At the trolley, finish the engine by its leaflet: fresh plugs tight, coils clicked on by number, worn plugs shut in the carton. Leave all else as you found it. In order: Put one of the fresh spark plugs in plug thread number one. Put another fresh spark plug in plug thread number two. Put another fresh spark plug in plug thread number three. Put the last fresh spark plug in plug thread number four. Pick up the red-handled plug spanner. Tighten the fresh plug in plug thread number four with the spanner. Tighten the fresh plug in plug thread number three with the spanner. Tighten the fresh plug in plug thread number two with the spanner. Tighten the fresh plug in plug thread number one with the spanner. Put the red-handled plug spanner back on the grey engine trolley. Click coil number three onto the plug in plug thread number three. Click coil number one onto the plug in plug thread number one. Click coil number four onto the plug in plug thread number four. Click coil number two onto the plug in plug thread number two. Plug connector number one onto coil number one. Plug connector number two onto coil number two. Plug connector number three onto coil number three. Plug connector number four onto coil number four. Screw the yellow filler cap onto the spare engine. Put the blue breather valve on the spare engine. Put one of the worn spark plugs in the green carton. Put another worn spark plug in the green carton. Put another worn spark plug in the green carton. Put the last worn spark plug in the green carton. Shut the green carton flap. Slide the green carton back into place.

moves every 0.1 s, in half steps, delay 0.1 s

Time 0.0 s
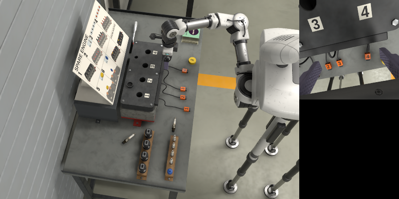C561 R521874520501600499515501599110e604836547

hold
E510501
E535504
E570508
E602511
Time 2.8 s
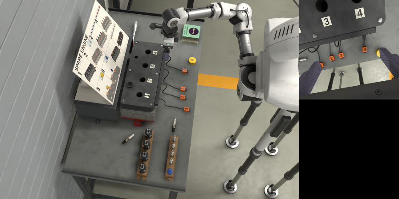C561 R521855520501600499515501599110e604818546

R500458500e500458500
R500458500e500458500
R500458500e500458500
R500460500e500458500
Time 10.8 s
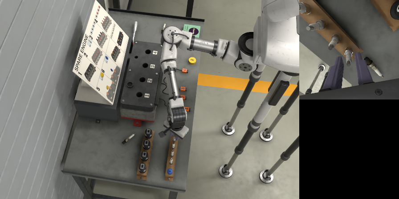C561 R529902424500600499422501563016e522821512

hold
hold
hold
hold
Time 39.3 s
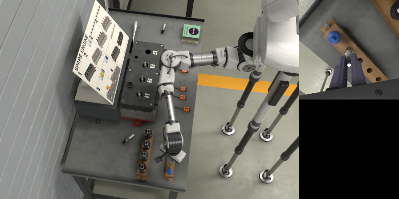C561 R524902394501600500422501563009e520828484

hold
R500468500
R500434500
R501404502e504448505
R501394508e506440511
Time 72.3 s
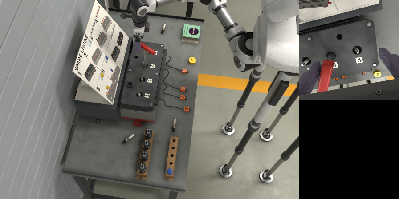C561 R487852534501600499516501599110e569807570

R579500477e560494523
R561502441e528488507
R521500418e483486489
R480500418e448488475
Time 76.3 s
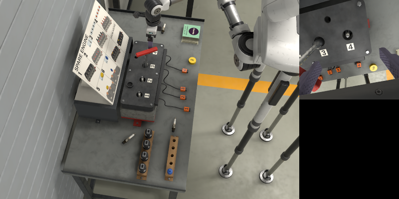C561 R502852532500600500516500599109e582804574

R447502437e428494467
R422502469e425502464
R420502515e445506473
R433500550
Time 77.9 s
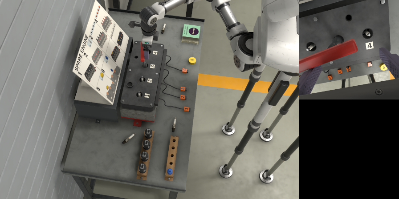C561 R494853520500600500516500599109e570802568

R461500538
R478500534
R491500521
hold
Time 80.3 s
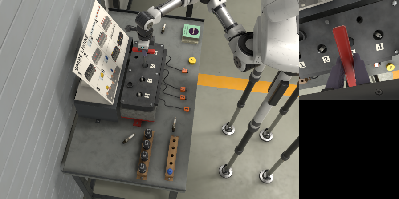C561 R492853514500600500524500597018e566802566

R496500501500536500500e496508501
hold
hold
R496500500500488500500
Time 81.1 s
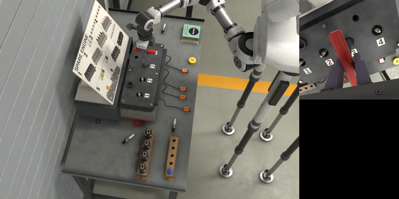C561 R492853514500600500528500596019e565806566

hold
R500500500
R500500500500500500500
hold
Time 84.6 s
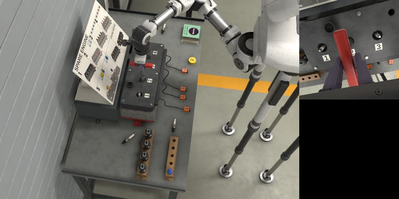C561 R489851492500600500516500599030e552803556

R497500503500500500540
R480500520500500500540e499498498
R461500540500500500540e497502499
R461500561500500500537e505508509
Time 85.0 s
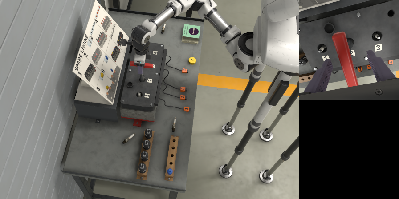C561 R487851493500600500516500599073e552803556

R475502577e518508521
R502502587e539506535
R529500583e555504544
R560500557e564502547
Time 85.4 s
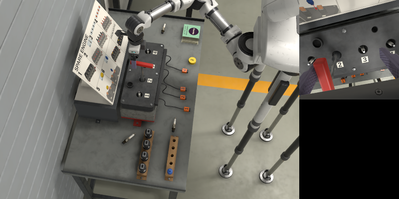C561 R482851508500600499516501599110e556804560

R581500523e567496541
R579500477e545490524
R561500441
R521500418
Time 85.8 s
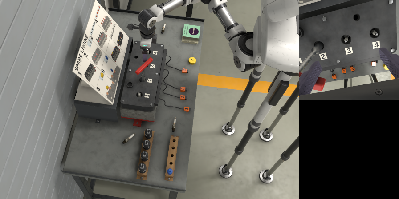C561 R498851512499600499516501599110e568803568

R480502418
R442502441e430494449
R420500474e438498453
R420500521e462506472
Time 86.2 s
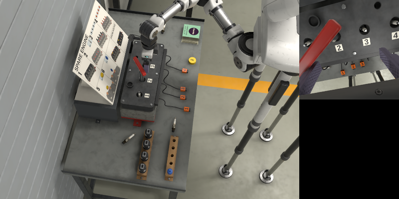C561 R494851499500600500516500599110e559802561

R438500557e488512496
R478502583e521510522
R517500585e547508540
R556500560e567502548
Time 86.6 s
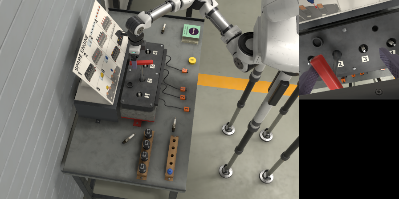C561 R482852508501600499515501599110e556804560

R580500526e569496543
R582500478e548490525
R564500442e517486504
R523500419
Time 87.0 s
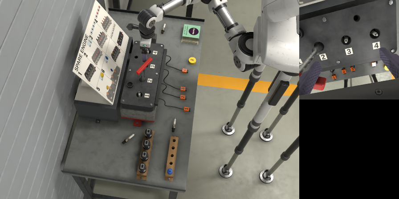C561 R496852514499600499516501599110e568804568

R482502417
R443502438
R419500472e436502453
R420500519e459506470
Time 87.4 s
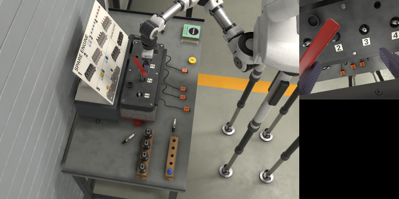C561 R495852499500600500516500599110e559802562

R437500555e487510494
R477500581e520508520
R517500585
R555500563
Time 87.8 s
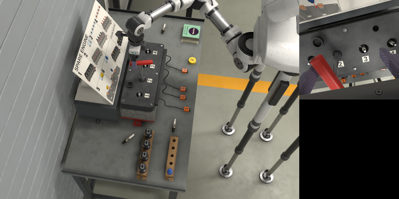C561 R482852507501600499515501599110e556804559

R579500528
R580502481e548490525
R565502444e518482504
R526500420e477482479
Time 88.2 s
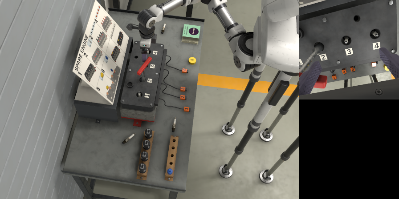C561 R496852514499600499516501599110e568804568

R484500416e445488461
R445500437
R420500470
R421502517
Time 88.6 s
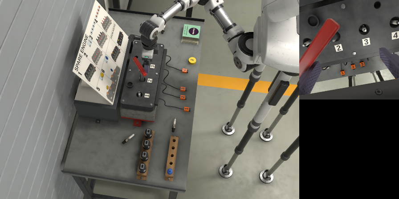C561 R495852499500600500516500599110e560801561

R435502554e486508492
R474500580
R515498586
R554500565
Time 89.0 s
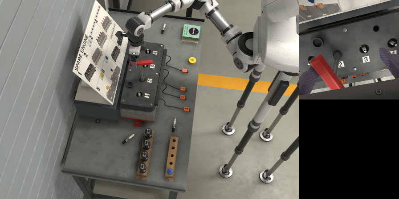C561 R483852509501600499516501599110e559804562

R578502531e569494543
R581502483
R565500446
R528500421
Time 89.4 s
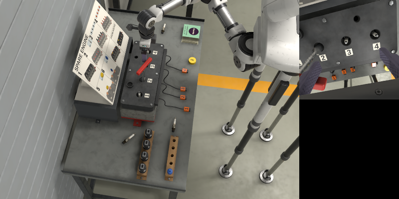C561 R496852514500600499516501599110e568803568

R486500416e445486461
R446500435e430490449
R422500467e435498452
R420502515
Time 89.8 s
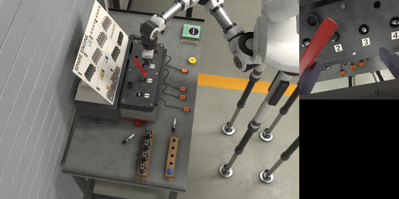C561 R493852498500600500516500599110e557801559

R434502552
R472500579
R511500586e544506537
R552500566e566496546
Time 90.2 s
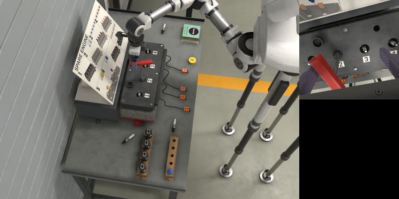C561 R482853507501600499515501599110e555804559

R578500533e572492544
R582500486e553490527
R568500447
R530500420
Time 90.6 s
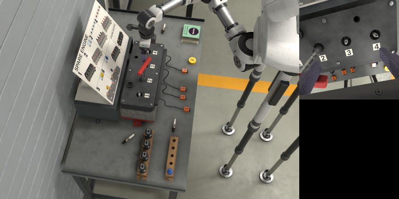C561 R496852514500600499516501599110e569803568

R490502416
R448502434e431494453
R423502465e433500452
R423500501e453506466
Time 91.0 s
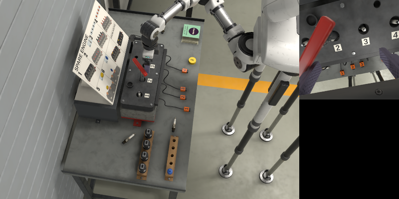C561 R495853499500600500516500599110e560801562

R439500525e475510484
R461500538
R477500536
R489500523
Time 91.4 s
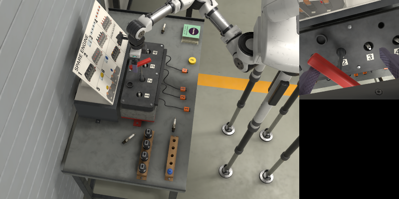C561 R483853502501600499515500599110e554802557

hold
hold
hold
R514500475500500500460
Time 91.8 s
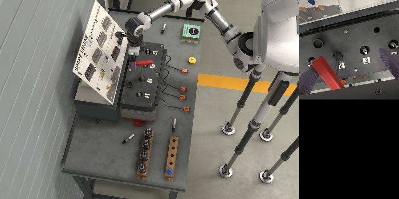C561 R481853505500600499515501599110e554803558

R530500448500500500460
R538500435500500500460e493486488
R533500441e495484487
R521500464
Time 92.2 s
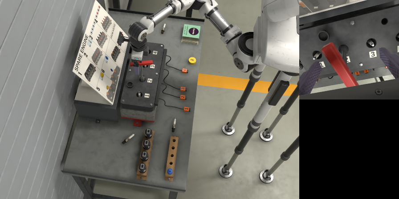C561 R486853497500600500516500599109e553802557

R508500486500498500460
R502500499500500500460
R500500500500500500460
R500500500500500500460
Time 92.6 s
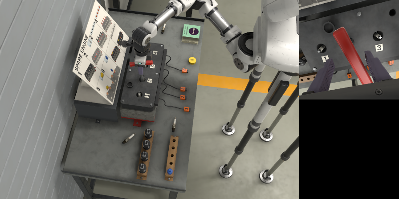C561 R489853492500600500515500599051e553800555

R500500500500500500463
hold
hold
R500500500500546500500e494514502
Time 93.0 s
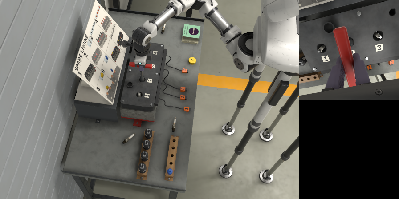C561 R489853492500600500515500599018e553800555

R500500500500584500500
R498500501500568500500
R498500501500536500500
hold
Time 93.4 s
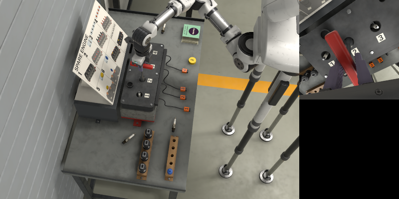C561 R489853492500600500548500588023e553802556

hold
R496500501500466500500
R496500501500430500500
R498500501499442498500
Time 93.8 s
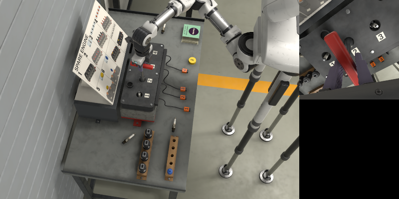C561 R489853492500600500534500594019e552804556

hold
R500500500500498500500
hold
hold
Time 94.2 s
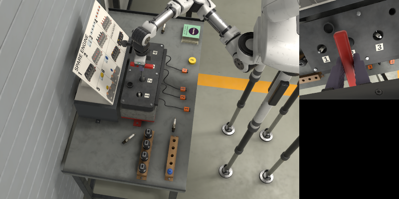C561 R489853492500600500517500599018e551806556

R500468500e504478494
R501436497e503462486
R500404496e503452480
R499398485e495454470
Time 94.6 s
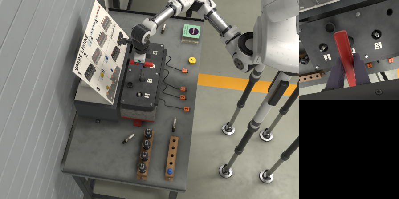C561 R489845492500600500517500598018e552800554

R491426448e476464453
R486470411500498500500e455478436
R484506399502496499500e448496436
R485528414500496500500e457506448
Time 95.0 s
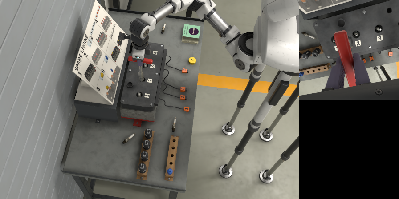C561 R487832482501600500517500599018e547795546

R491548448e472518476
R496558482e487524500
R500542500
R501516502
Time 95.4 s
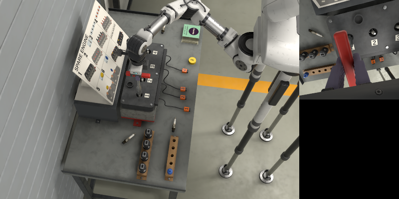C561 R485842471501600500515500599018e541798540

hold
hold
R500516500
R500532500
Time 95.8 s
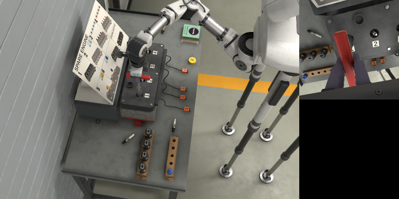C561 R485843470501600500515500599018e541799540

R500534500
R501524502
R501512502
R502504499
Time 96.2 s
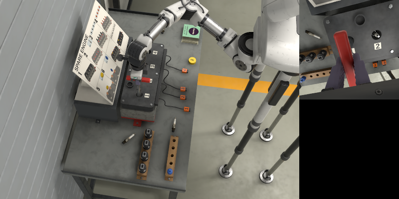C561 R485849470501600500515500599018e540802541

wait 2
R500498500
hold
R500502500500500500540
R500506500500500500540
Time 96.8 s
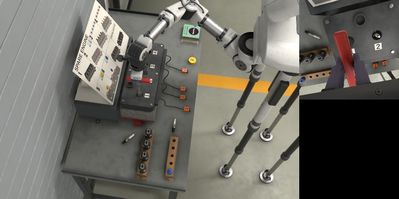C561 R485850470500600500515500599018e540802542

R500506500500500500540
R500502500500500500540
R500500500500500500540
R500500500500500500540
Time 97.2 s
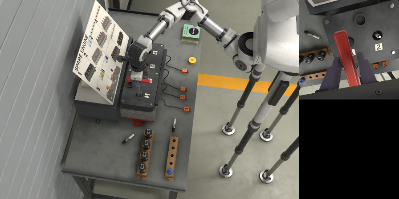C561 R485851470500600500515500599038e540803542

R489500511500500500540
R471500530500500500540e501500502
R462502553500502500531e506502511
R466502570e515504524
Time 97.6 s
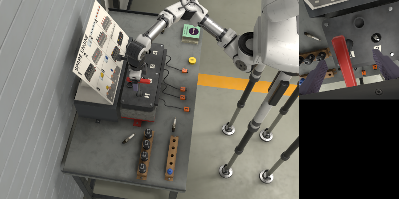C561 R483851473501600500515500599093e540803542

R488500581e531506542
R515500586e544506556
R546500572e555500561
R574500543e560494557
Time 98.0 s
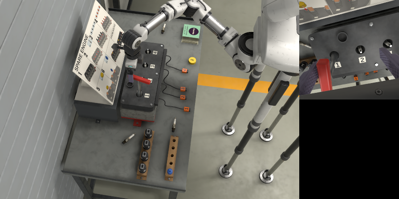C561 R481851491500600499516501599110e549804553

R583500499e546490536
R574502458
R541500427
R500500415
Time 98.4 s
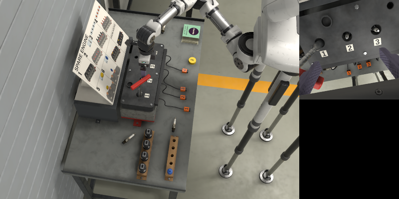C561 R496851488500600500516500599110e553802556

R460500427e444494440
R428502454e446500441
R418500498e461506459
R425502541e485512488
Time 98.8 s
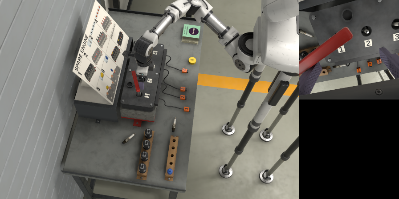C561 R489851476501600500516500599110e544801547

R457500574e512510521
R498500586e537508548
R539500575e555500561
R572500546e560496559
